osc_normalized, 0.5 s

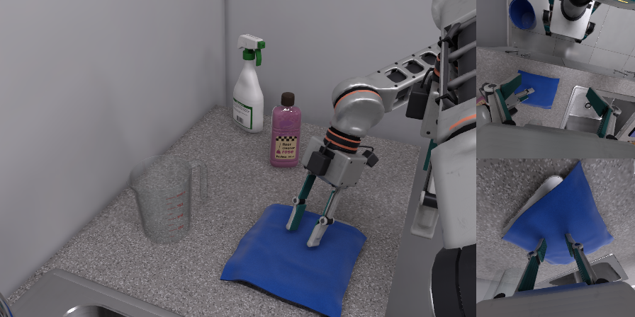R 606 -169 47, 19 34 -92, -87 50 0, 46. L 415 -56 263, 0 0 -100, 0 100 0, 144. Camera 450 510 660, 34 -77 -55, -91 -40 0

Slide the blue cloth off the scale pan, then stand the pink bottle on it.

[0.000, 0.001, -0.013, 0.000, 0.000, 0.000, 0.36, 0.000, 0.000, 0.000, 0.000, 0.000, 0.000, -1.00]
